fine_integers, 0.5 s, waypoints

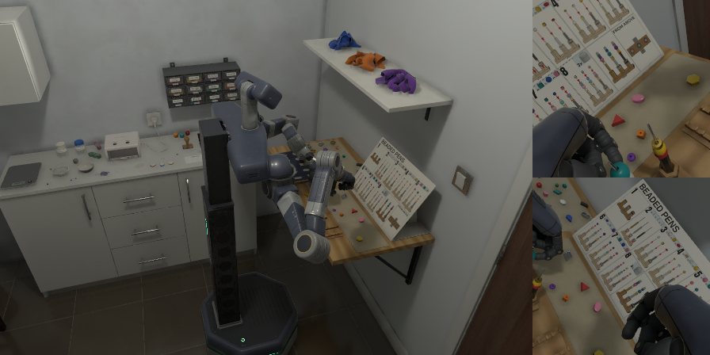R 321 -231 1122, 0 0 -100, 87 50 0, 12, tips 18 28 106, 17 66 108, 6 43 74, -10 40 66, -21 39 60. L 344 -20 984, -8 -23 -97, -94 34 0, 6, tips 18 -31 106, 18 -61 108, 7 -44 68, -10 -41 61, -22 -41 55. Base. Camera -297 -1358 2062, 23 79 -57, 96 -28 0
32084,-23098,112249,-15709,-27178,-10,1230,1778,2751,10644,1732,6650,10750,608,4314,7363,-971,3984,6592,-2103,3866,5982,34351,-1983,98413,16810,-24054,2037,642,1774,-3076,10600,1796,-6078,10788,667,-4359,6814,-982,-4121,6096,-2158,-4054,5536,0,0,0

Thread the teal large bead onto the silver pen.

32090,-23102,112256,-15709,-27177,-10,1220,1774,2756,10642,1728,6598,10735,606,4352,7311,-975,3983,6578,-2077,3859,5989,34389,-1926,97867,16829,-24054,2039,385,1769,-3205,10500,1796,-5804,10670,661,-4355,6883,-990,-4142,6084,-2130,-4052,5532,-2,4,0
